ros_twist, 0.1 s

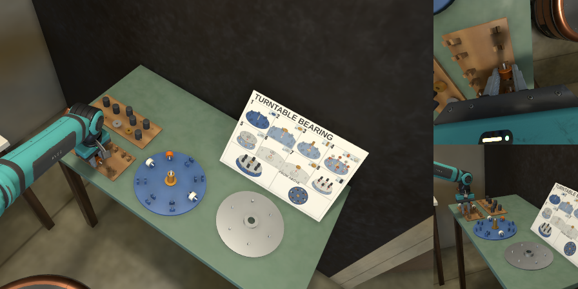R 579 206 829, 0 0 -100, -100 -7 0, 27. Camera 246 -393 1847, 53 26 -81, 60 -79 14

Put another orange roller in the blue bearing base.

twist: {linear: {x: -0.001, y: 0.001, z: 0.176}, angular: {x: 0.06, y: -0.04, z: -0.09}}
gripper: {position: 0.000}
